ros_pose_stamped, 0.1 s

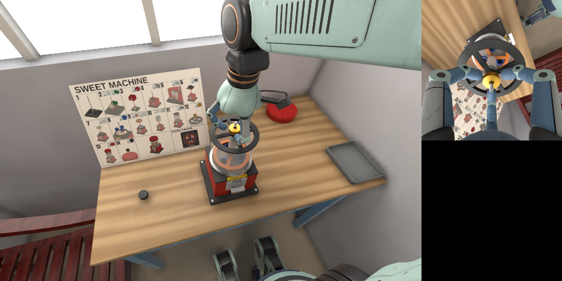R 347 44 259, 0 1 -100, -46 89 0, 37, tips 0 -26 132, 23 13 133, -23 13 133. Base. Camera 63 189 619, 59 -17 -79, -28 -96 0
pose: {position: {x: 0.3473, y: 0.0442, z: 0.2595}, orientation: {x: -0.238, y: 0.971, z: 0.002, w: 0.003}}
gripper: {position: 0.0369}
thumb: {thumb_x: 0.0000, thumb_y: -0.0264, thumb_z: 0.1321}
index: {index_x: 0.0228, index_y: 0.0131, index_z: 0.1330}
middle: {middle_x: -0.0230, middle_y: 0.0134, middle_z: 0.1330}
base: {forward: 0.0000, left: 0.0000, turn_left: 0.000}

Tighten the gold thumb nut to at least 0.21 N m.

pose: {position: {x: 0.3475, y: 0.0442, z: 0.2594}, orientation: {x: -0.465, y: 0.885, z: 0.000, w: 0.003}}
gripper: {position: 0.0349}
thumb: {thumb_x: 0.0000, thumb_y: -0.0239, thumb_z: 0.1326}
index: {index_x: 0.0203, index_y: 0.0116, index_z: 0.1330}
middle: {middle_x: -0.0204, middle_y: 0.0119, middle_z: 0.1330}
base: {forward: -0.0002, left: 0.0002, turn_left: 0.000}
